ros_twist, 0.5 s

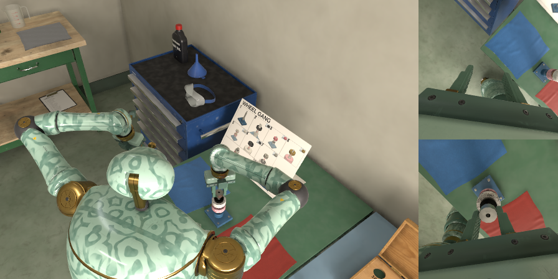R 435 -67 980, 0 0 -100, 61 -80 0, 33. L 407 280 1100, 33 -1 -94, 0 -100 1, 60. Base. Camera -341 -386 2050, 66 31 -68, 42 -91 0

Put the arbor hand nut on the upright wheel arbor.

right_twist: {linear: {x: 0.002, y: 0.000, z: -0.026}, angular: {x: 0.00, y: 0.00, z: 0.00}}
right_gripper: {position: 0.020}
left_twist: {linear: {x: 0.000, y: 0.000, z: 0.000}, angular: {x: 0.00, y: 0.00, z: 0.00}}
left_gripper: {position: 0.060}
cmd_vel: {linear: {x: 0.000, y: 0.000}, angular: {z: 0.000}}
